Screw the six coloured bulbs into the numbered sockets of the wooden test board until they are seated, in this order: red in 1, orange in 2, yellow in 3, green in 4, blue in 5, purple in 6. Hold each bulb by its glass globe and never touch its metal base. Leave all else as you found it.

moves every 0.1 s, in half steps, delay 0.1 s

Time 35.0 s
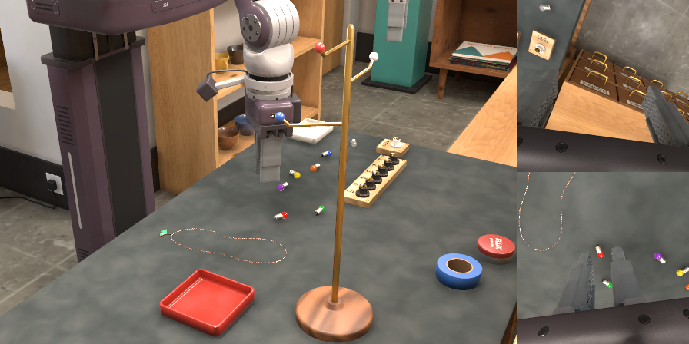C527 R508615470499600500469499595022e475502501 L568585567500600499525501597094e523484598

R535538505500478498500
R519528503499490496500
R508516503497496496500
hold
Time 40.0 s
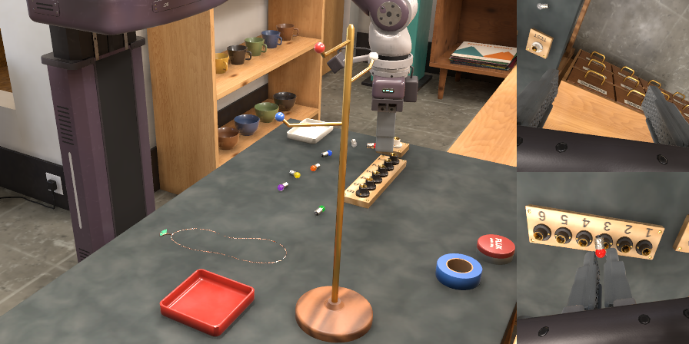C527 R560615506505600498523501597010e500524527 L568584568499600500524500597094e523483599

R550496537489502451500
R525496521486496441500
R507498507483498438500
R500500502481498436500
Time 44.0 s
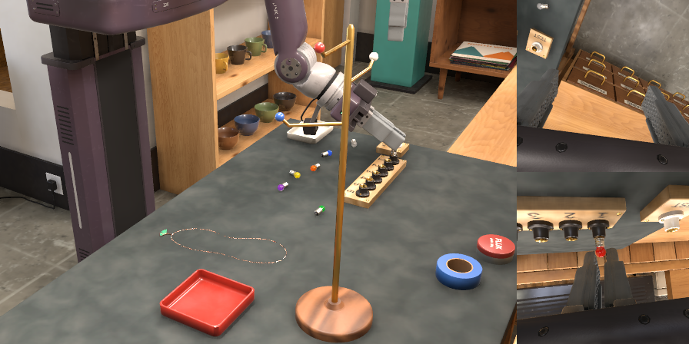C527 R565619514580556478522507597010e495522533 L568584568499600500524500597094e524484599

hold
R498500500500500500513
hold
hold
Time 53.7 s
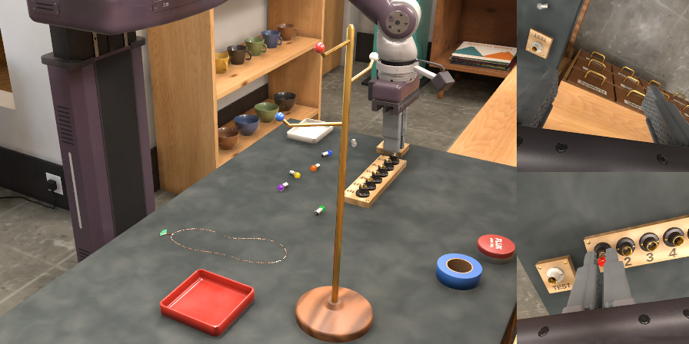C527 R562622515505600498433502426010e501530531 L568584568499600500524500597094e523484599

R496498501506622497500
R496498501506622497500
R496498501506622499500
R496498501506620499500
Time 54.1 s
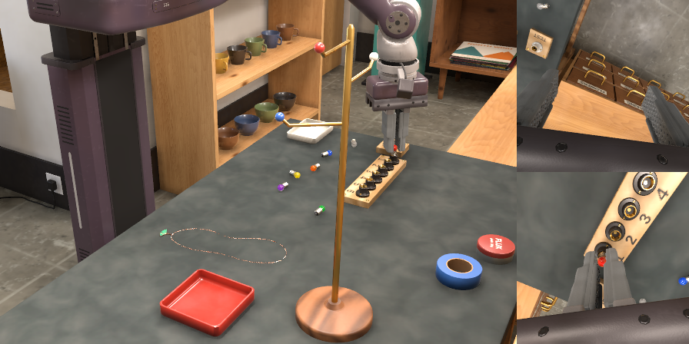C527 R562622515505600498400505506010e501529531 L568584568499600500524500597094e523484599

R496498501506622499500
R496498501506622497500
R494498501506620497500
R494498501506620499500
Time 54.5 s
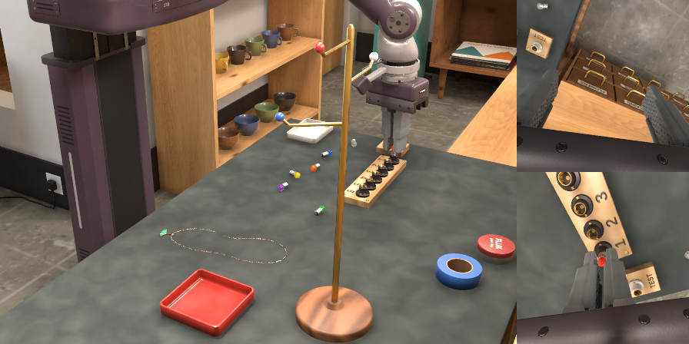C527 R562622515505600498442504582010e501529531 L568584568499600500524500597094e523483599

R494498501506622499500
R494498501506622499500
R494498501506622499500
R494498503506622499500
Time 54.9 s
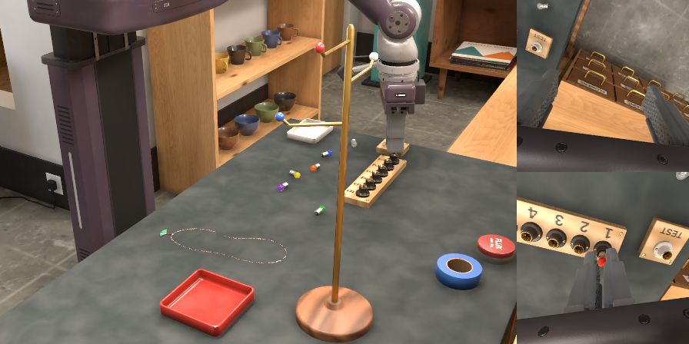C527 R562622515505600498517501599010e501529531 L568584568499600500524500597094e523483599

R494498503506622499500
R494498503508620497500
R494498503508620497500
R494498503506622499500
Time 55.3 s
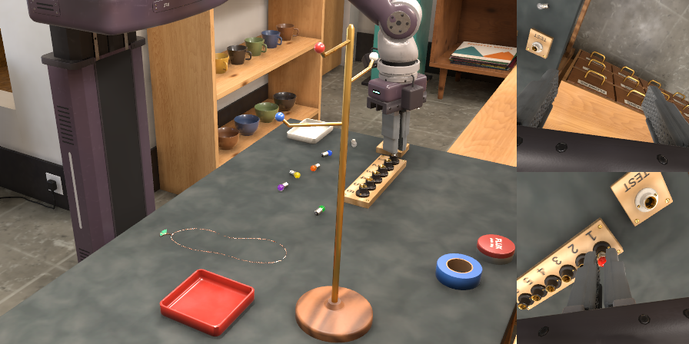C527 R562622515505600498592496538010e501530531 L568584568499600500524500597094e523483599

R494498503506622499500
R496498503506622497500
R496498503506622497500
R496498503506620497500
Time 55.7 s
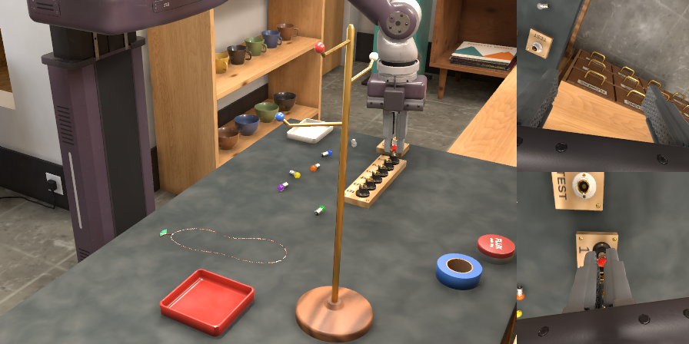C527 R562622515505600498592495462010e501530531 L568584568499600500524500597094e523483599

R496498503506622497500e504500497 Le502504498
R496498503506620499500
R496498503506612499505
R496498503504572497500
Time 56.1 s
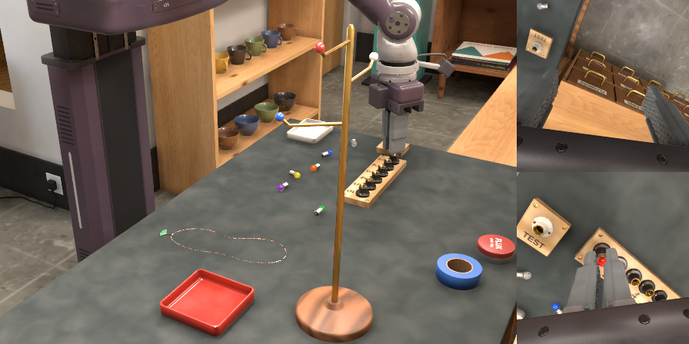C527 R562622515505600498528497404010e501529531 L568584568499600500524500597094e523484599

R498498502502528498500
hold
R498498500500490500500
R498498500498450500500
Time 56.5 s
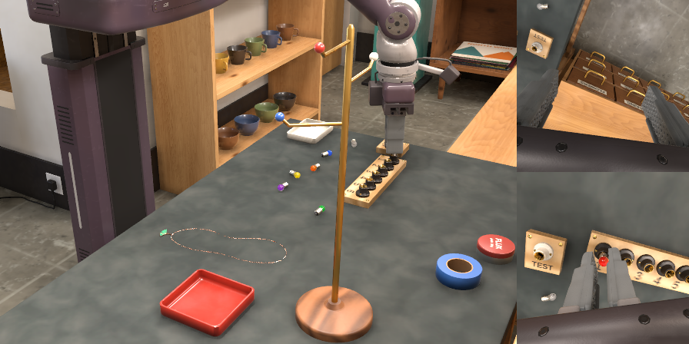C527 R562622515505600499496499400015e501529531 L568584568499600500524500597094e523484599

R498498500496406501500
R496498501494382501500
R496498501494378503500
R498496500494376503500
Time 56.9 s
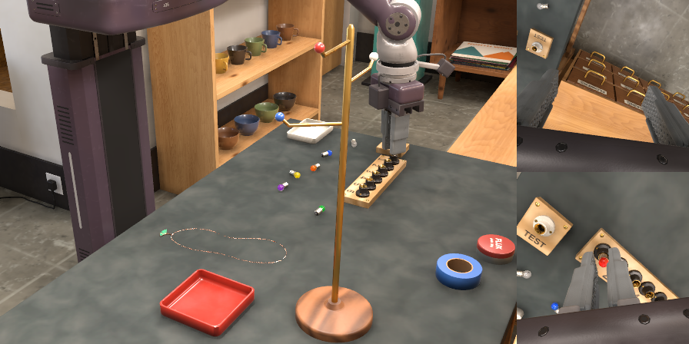C527 R562622515505600499550496414015e501529531 L568584568499600500524500597094e523484599

R498498500494378501500
R498498500494378501500
R496498501494378503500
R496496501494378503500
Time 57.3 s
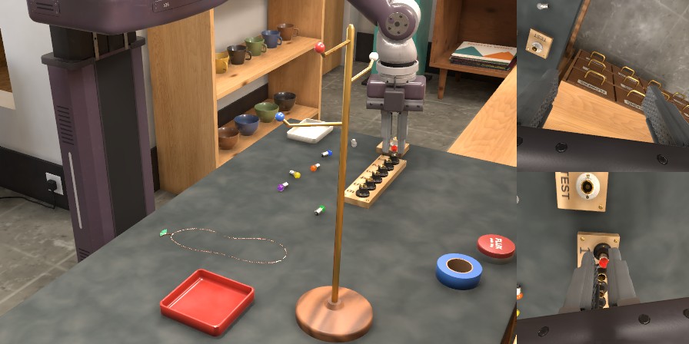C527 R562622515505600498600495498015e501530531 L568584568499600500524500597094e523484599

R498498500496378503500
R498498500496378503500
R496498501494380501500
R496498501494378501500
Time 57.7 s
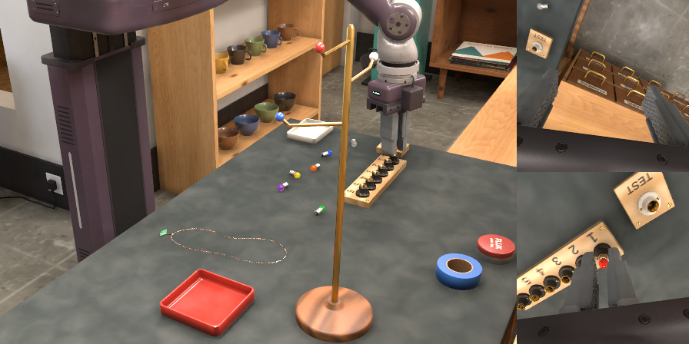C527 R562622515504600499564498577015e501530531 L568584568499600500524500597094e523484599

R498496502494378501500
R498498502494378503500
R498498500494378503500
R496500501494378503500
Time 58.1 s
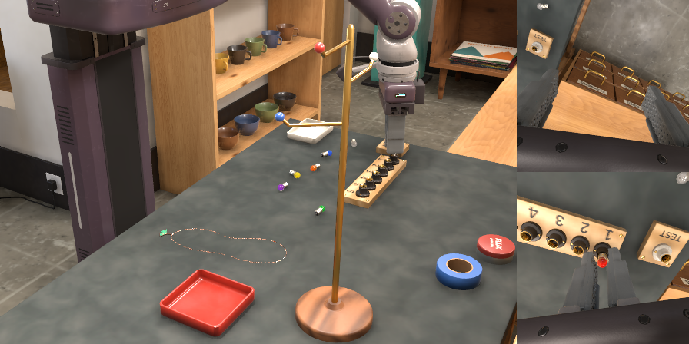C527 R562622515505600499480502598015e501530531 L568584568499600500524500597094e523484599

R496498501494380501500
R496496501494378501500
R498496500494378501500
R498498500494378503500
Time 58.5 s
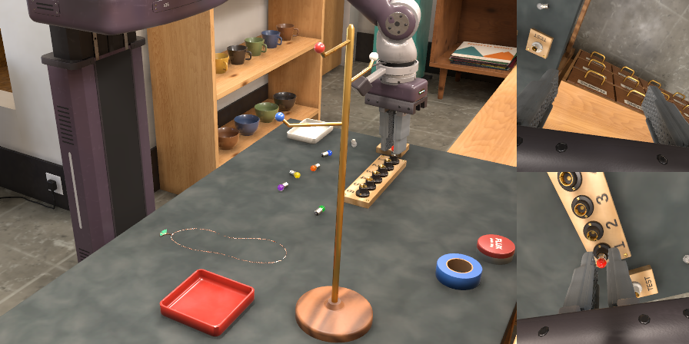C527 R562622515505600499411505546015e501529531 L568584568499600500524500597094e523484599

R498500500494378503500
R498498500494378501500
R498498500494378501500
R496498501494380501500
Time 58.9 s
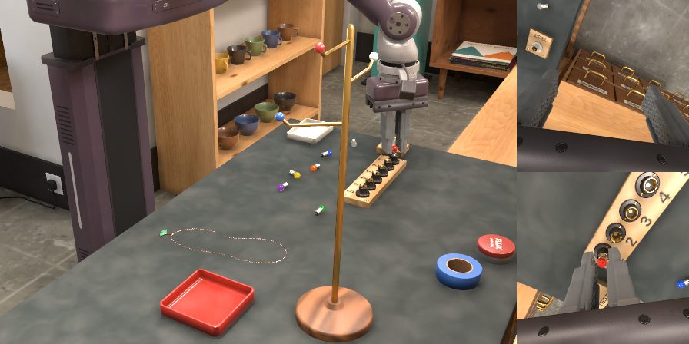C527 R562622515505600498409504459015e501530531 L568584568499600500524500597094e523484599

R496498501496386503500
R498496500498428500500
hold
hold
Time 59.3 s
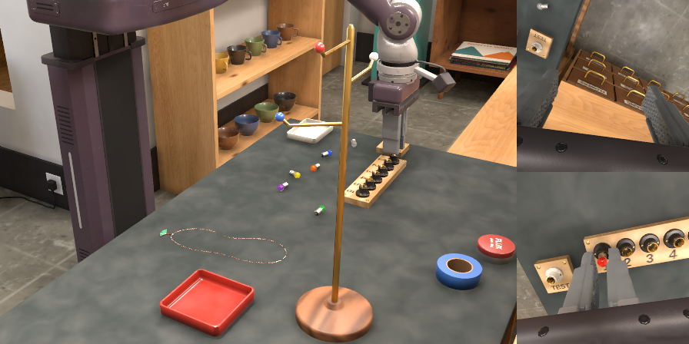C527 R562622515505600499453501412015e501530531 L568584568499600500524500597094e523484599

R496498501500500500500
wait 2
R498498502500502500497
hold
R496498501500500500497
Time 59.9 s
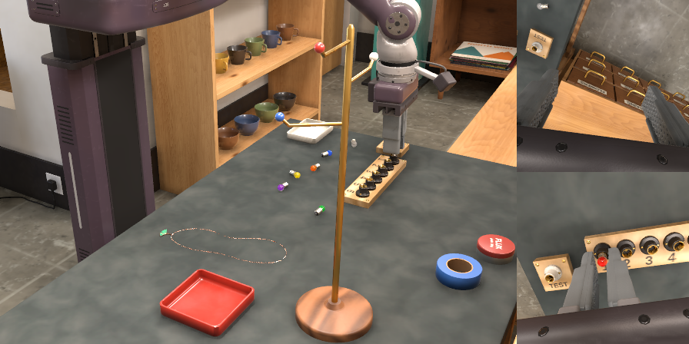C527 R562622515505600499452501412012e501530531 L568584568499600500524500597094e523484599

R496498501
R496498501500508500500
R496498501502550500500
R496498501504594499500
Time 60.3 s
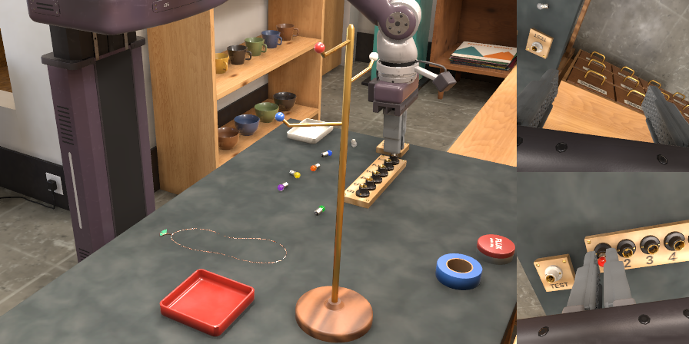C527 R562622515505600499447501415010e501530531 L568584568499600500524500597094e523484599

R496498501504616497500
R496498501506622497500
R496498501506622499500
R496498501506622499500
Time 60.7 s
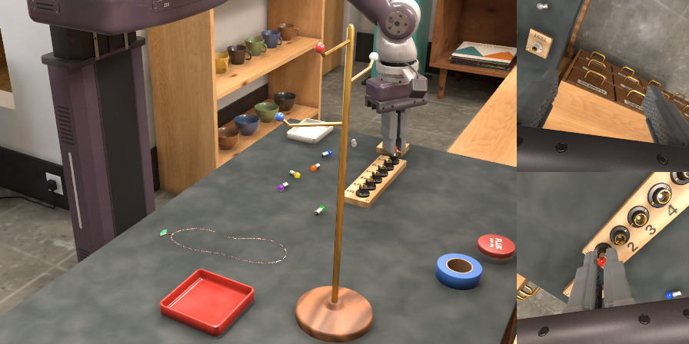C527 R562622515505600498404505472010e501529531 L568584568499600500524500597094e523484599

R496498501506622499500
R496498501506622497500
R496498501506622499500
R494498501506620499500
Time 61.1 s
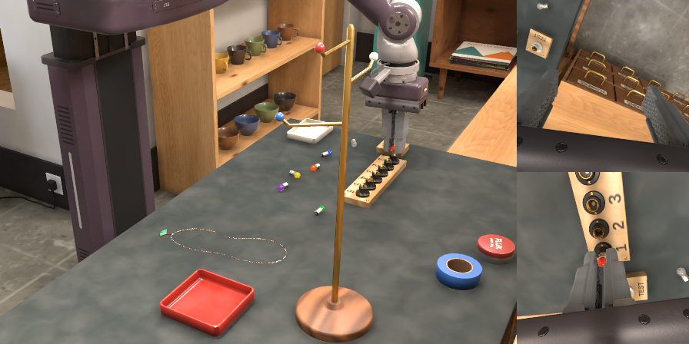C527 R562622515505600498426505567010e501530531 L568584568499600500524500597094e523483599

R494498501506622499500
R494498501506622499500
R494498501506620499500
R494498501506622499500
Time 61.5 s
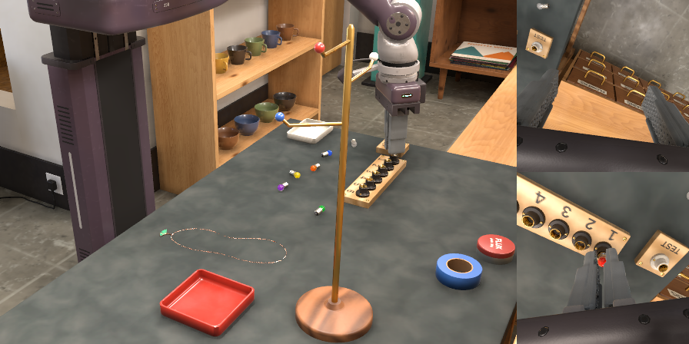C527 R562622515505600498494502600010e501530531 L568584568499600500524500597094e523483599

R494498503506622499500
R494498503506622497500
R494498503506622497500
R494498503506622499500
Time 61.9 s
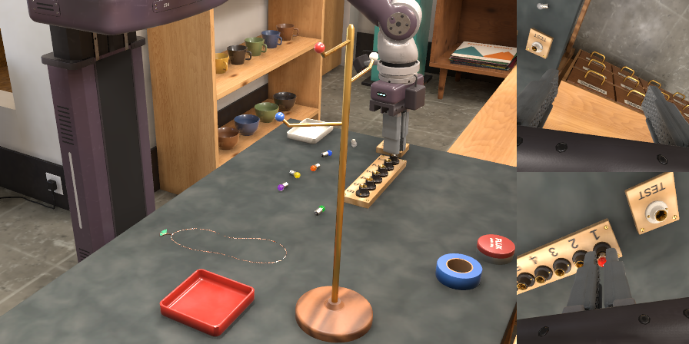C527 R562622515505600498581497558010e501530531 L568584568499600500524500597094e523483599

R494498503508622499500
R496498503506622497500
R496498503506622497500
R496498503506622497500
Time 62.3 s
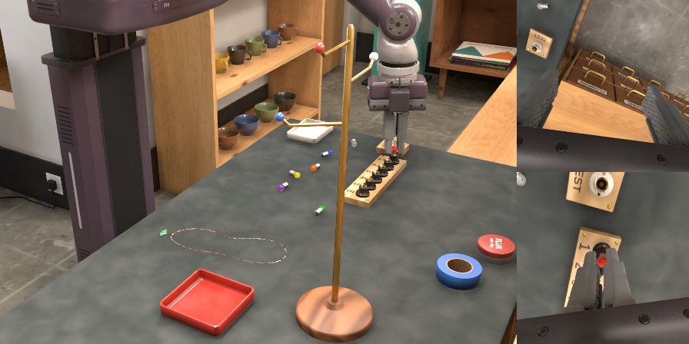C527 R562622515505600498598495483010e501530531 L568584568499600500524500597094e523483599

R496498503506620497500
R496498503506620497500
R496498503506622497500
R496498503506614499505
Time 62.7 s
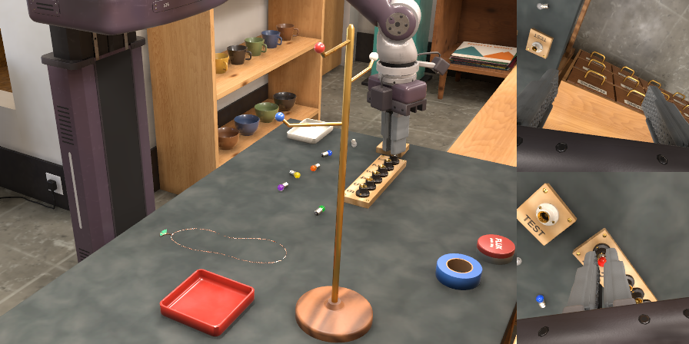C527 R562623515505600498539496408010e501530531 L568584568499600500524500597094e523483599

R496498503504572499500
R498498500502518500500
R498496500498454500500
R498498500496406501500
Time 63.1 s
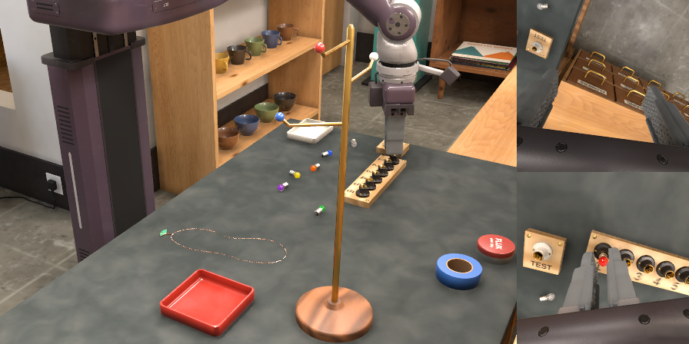C527 R562623515504600499498499400015e501531531 L568584568499600500524500597094e523484599

R498498500494382501500
R498498500494378501500
R498496500496378501500
R496498501496378503500
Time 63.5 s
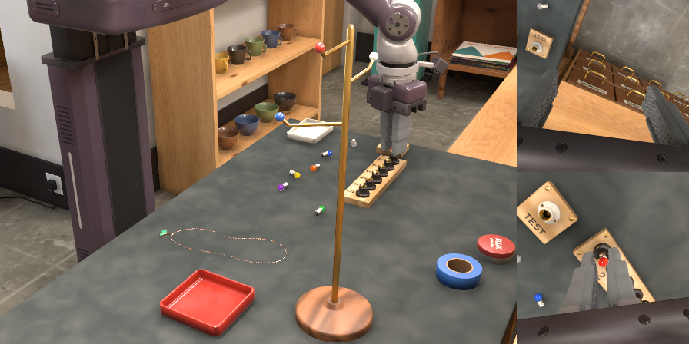C527 R562623515505600498569495428015e501530531 L568584568499600500524500597094e523484599

R496498501494378503500e504500499 Le504504499
R498498502494380501500
R498498502494380501500
R498498500494378503500
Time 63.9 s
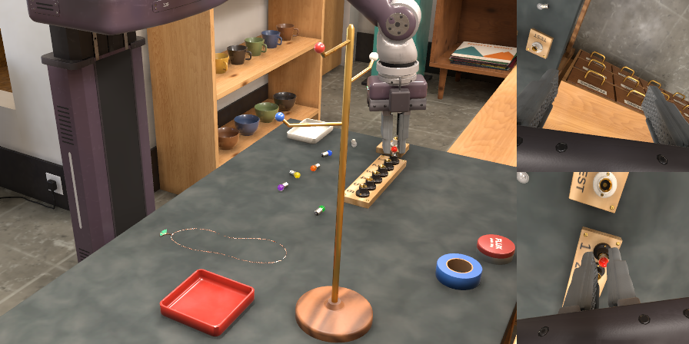C527 R562623515505600499600495509015e501529531 L568584568499600500524500597094e523484599

R496498501494378503500
R496498501494378501500
R496496501494378501500
R498496500494378503500
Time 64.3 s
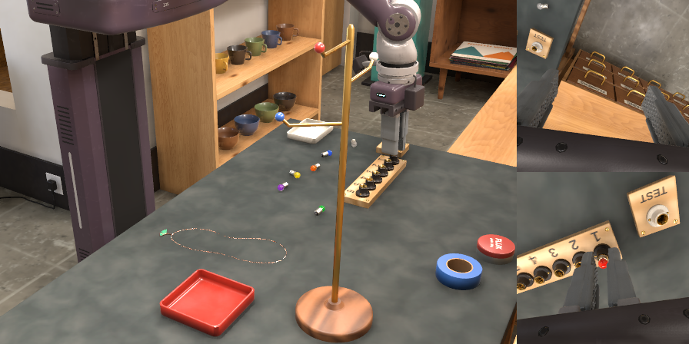C527 R562623515505600498555499583015e501529531 L568584568499600500524500597094e523484599

R498498500494380503500
R498498500494380503500
R496498501494380503500
R496498501494378501500
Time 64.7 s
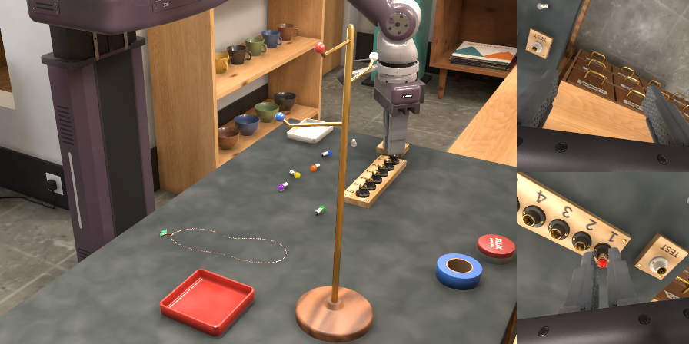C527 R562622515505600498459503591015e501530531 L568584568499600500524500597094e523484599

R496498501494378501500
R498498500494378503500
R498498502494380503500
R498498500494378501500
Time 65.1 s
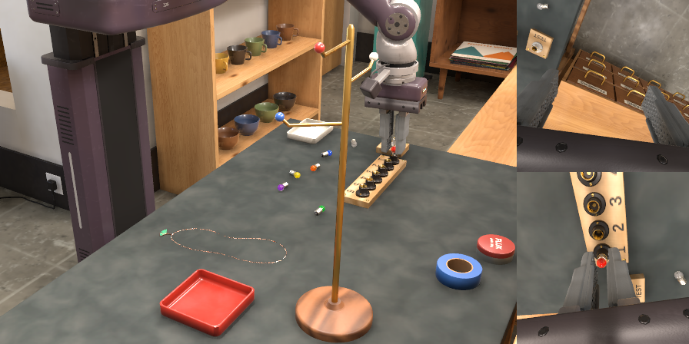C527 R562622515505600498407505535015e501530531 L568584568499600500524500597094e523484599

R498498500494378501500
R496498501494380501500
R496498501494378503500
R498498500496386503500
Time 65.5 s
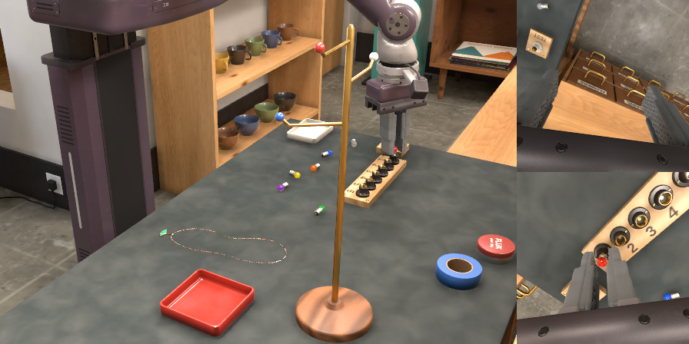C527 R562623515505600498420503440015e501530531 L568584568499600500524500597094e523484599

R498498500498428500500
hold
hold
hold
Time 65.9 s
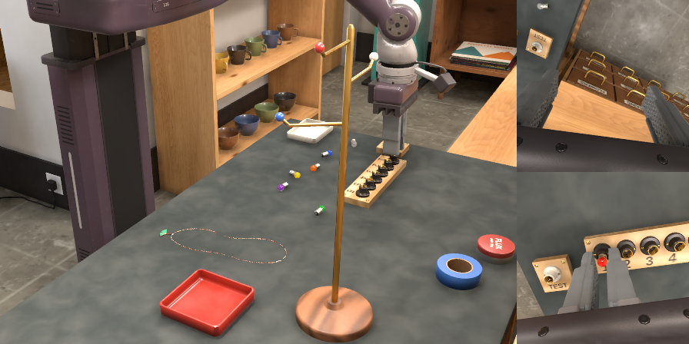C527 R562623515505600499453501412015e501530531 L568584568499600500524500597094e523484599

R498496502500500500497
R498496502500500500496
R498498500
R498498500500500500497
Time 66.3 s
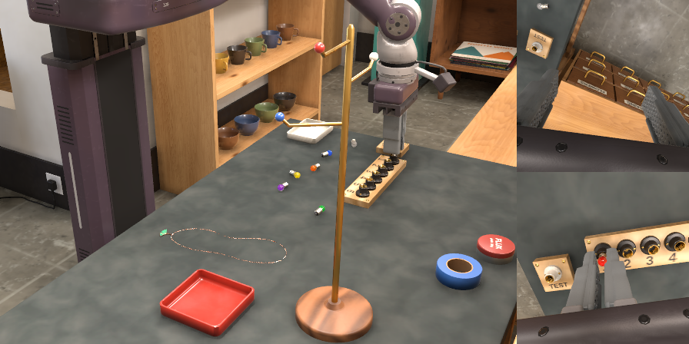C527 R562623515505600499453501412011e501530531 L568584568499600500524500597094e523484599

hold
hold
R498498500500526498500
R498498500504574497500
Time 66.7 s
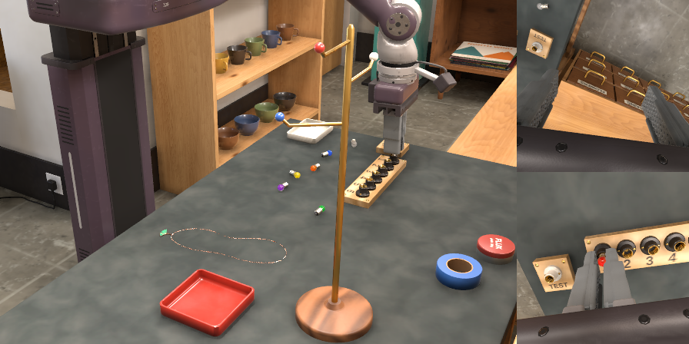C527 R562623515505600498447501415010e501530531 L568584568499600500524500597094e523484599

R498498500506610497500
R498498500506622499500
R496498501506620499500
R496498501506622497500
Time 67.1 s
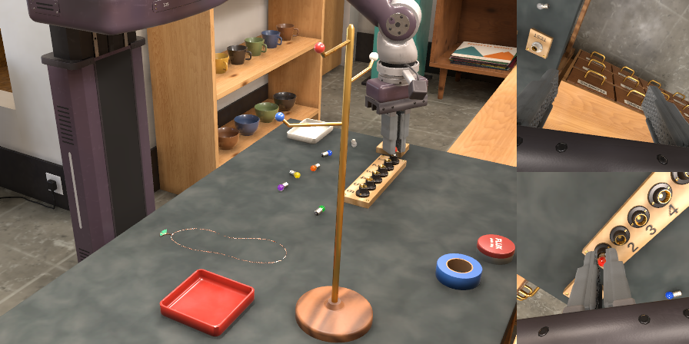C527 R562623515505600499404504472010e501530531 L568584568499600500524500597094e523484599

R496498501504622497500
R496498501506620499500
R496498501506620499500
R496498501506622499500
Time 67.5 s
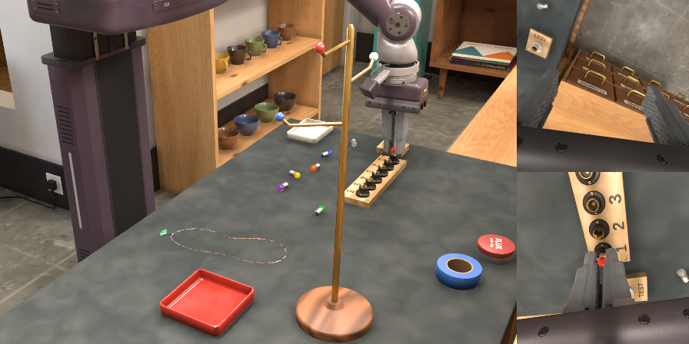C527 R562623515505600499419505558010e501530531 L568584568499600500524500597094e523484599

R494498501506622499500
R494498501506622497500
R494498501506622497500
R494498501506622499500
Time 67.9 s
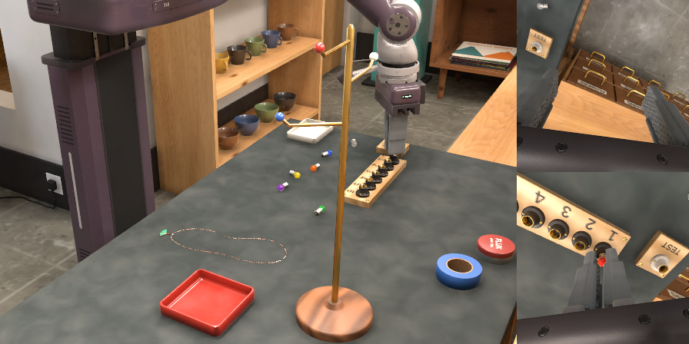C527 R562623515505600498506502600010e501530531 L568584568499600500524500597094e523483599

R494498503506622499500
R494498503506620499500
R494498503508620499500
R494498503508622497500
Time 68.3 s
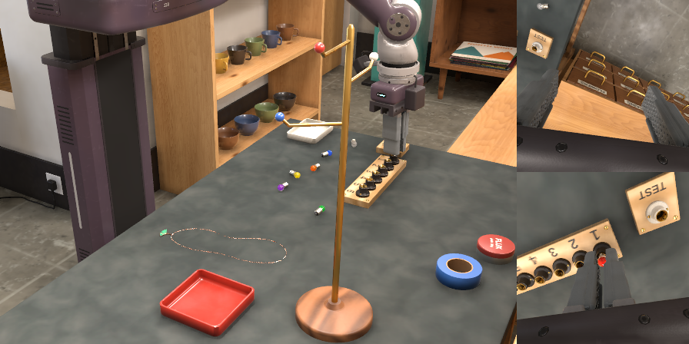C527 R562623515505600498574498567010e501530531 L568584568499600500524500597094e523483599

R494498503506622497500
R494498503506622499500
R496498503506622499500
R496498503506622497500
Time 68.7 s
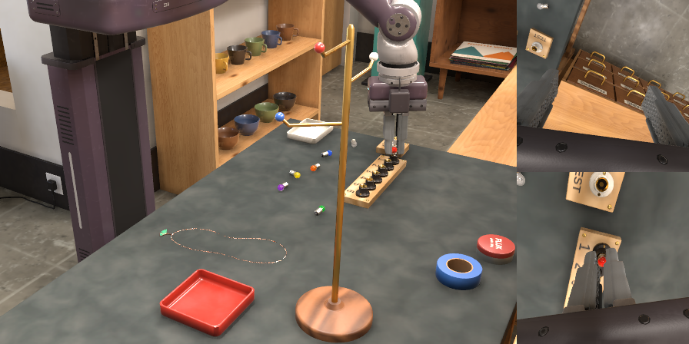C527 R562623515504600498598495483010e501530531 L568584568499600500524500597094e523483599

R496498503506622497500
R496498501506620497500
R496498501506622497500
R494498501506622497500
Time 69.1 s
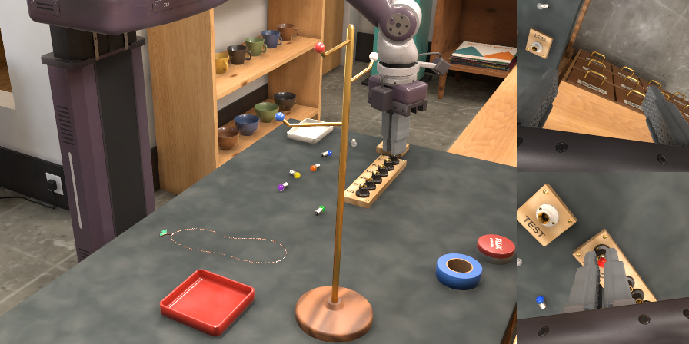C527 R562623515505600498549496413010e501530531 L568584568499600500524500597094e523484599

R496498503506594499505
R496498503502548500500
hold
hold
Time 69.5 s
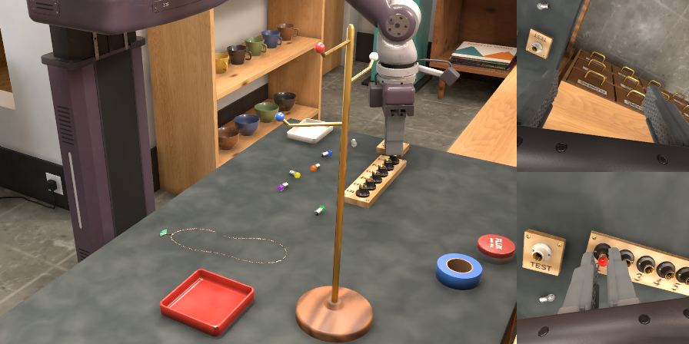C527 R562623515505600498496499400015e501530531 L568584568499600500524500597094e523484599

R498498500
hold
hold
hold
R488480500
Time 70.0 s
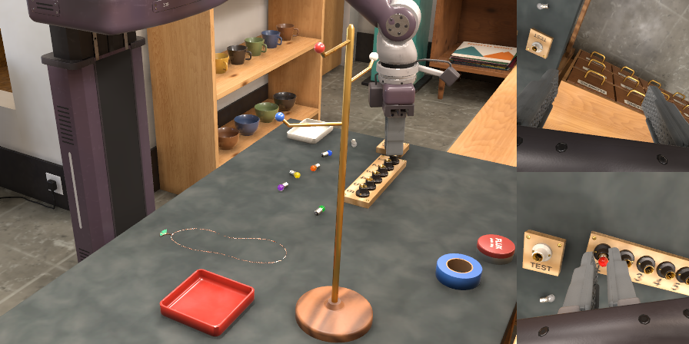C527 R562623515505600498496498400015e501530531 L568584568499600500524500597094e523484599

R473462496500492502500
R444456492500466502500
R417464488499440504507
R401478486499430504500e471416482 Le502506498
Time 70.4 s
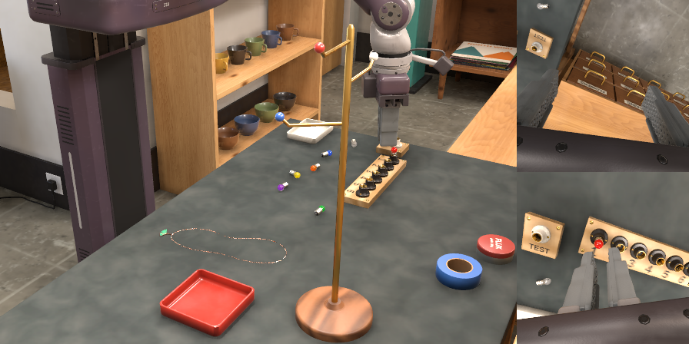C527 R557617514504600499507498400015e499520530 L568584568499600500524500597094e523484599

R395494485501430506500
R397514485501428506500
R403530486501428506500
R426542490501442504500
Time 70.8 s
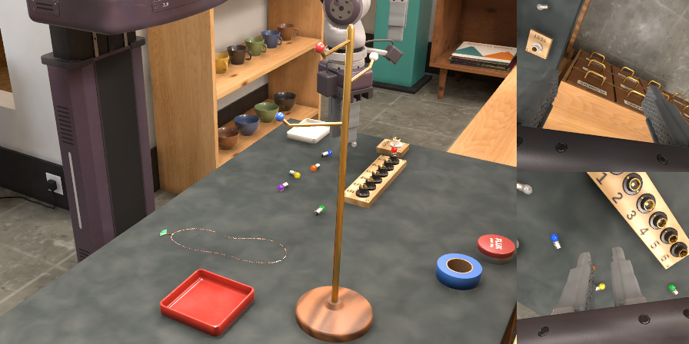C527 R536616511502600499555498416022e493505526 L568584568499600500524500597094e523484599

R451544495501458504500
R473538498500478502500
R488528500
R496514501
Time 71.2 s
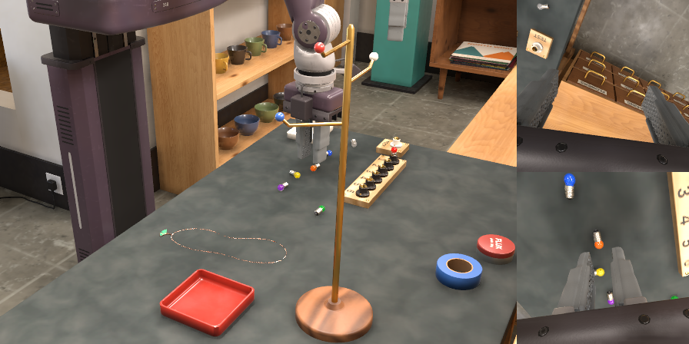C527 R525625509500600500579500439022e491508523 L568584568499600500524500597094e523484599

hold
hold
hold
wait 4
R498504502500498500495
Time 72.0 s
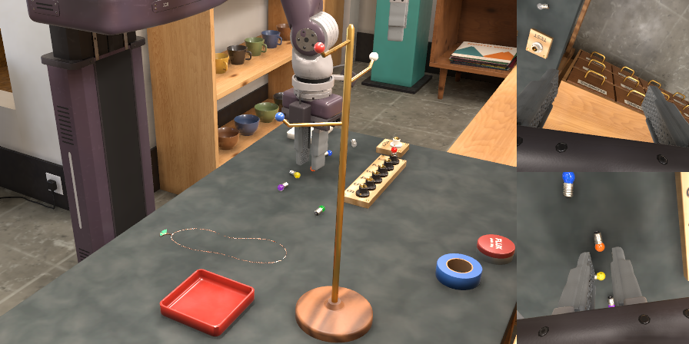C527 R525627509500600500579500438022e492510523 L568584568499600500524500597094e523484599

R498510502
R498512502
R498512500
R498510500
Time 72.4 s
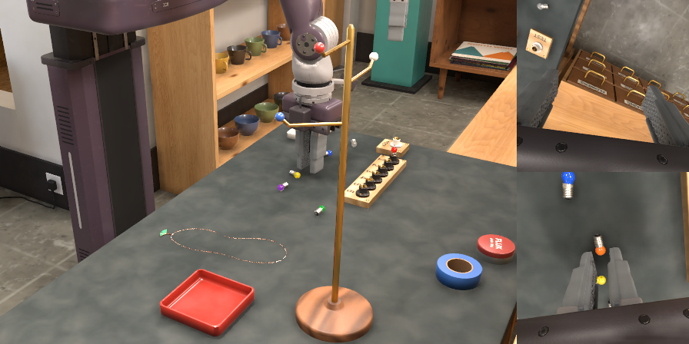C527 R525630509500600500579500439017e492512522 L568584568499600500524500597094e523484599

R498506500
hold
hold
hold
R498498500500500500497
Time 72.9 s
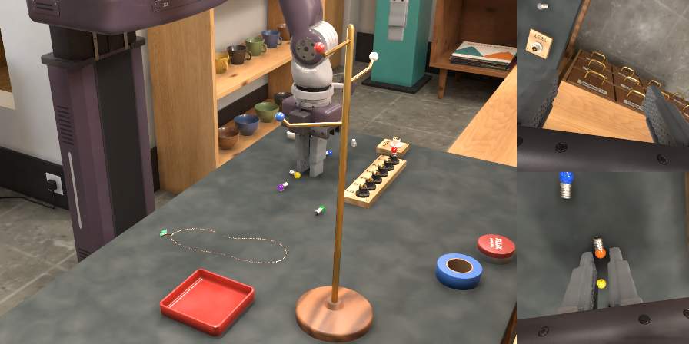C527 R525631509500600500579500439017e492513522 L568584568499600500524500597094e523484599

R498498500500500500496
hold
R500498502500500500497
hold
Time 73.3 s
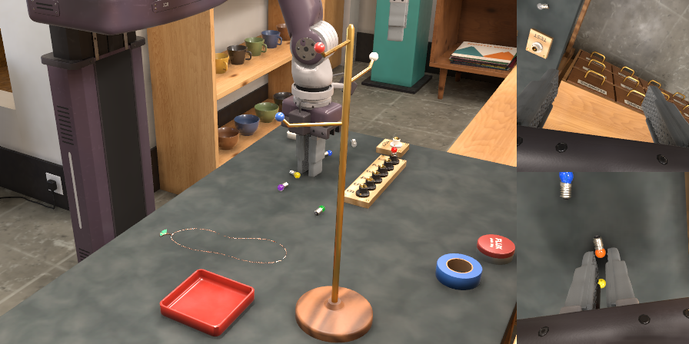C527 R525631509500600500579500439013e492513522 L568584568499600500524500597094e523484599

R498498500498500500497
hold
hold
R502488502500496500500
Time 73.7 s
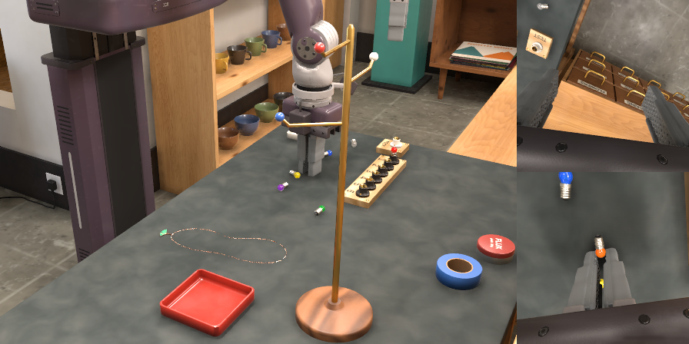C527 R525631509500600500579500439010e493513522 L568584568499600500524500597094e523484599

R510470501500488500500
R524458499500462500500
R538458499500428500500
R552462497500404500500
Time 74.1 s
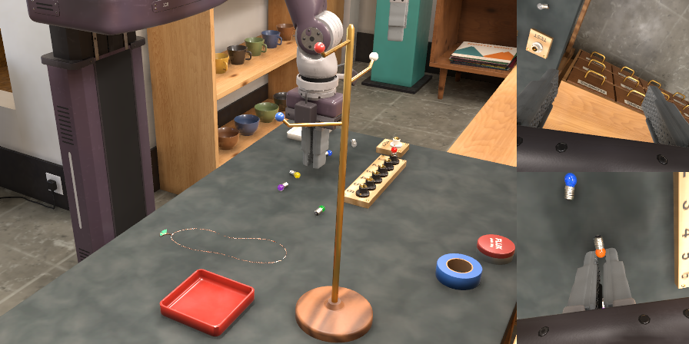C527 R527626509500600499586500450009e492510523 L568584568499600500524500597094e523484599

R564468497500394500500
R568474496500394500500
R572478496500394500500
R574482495500394500500
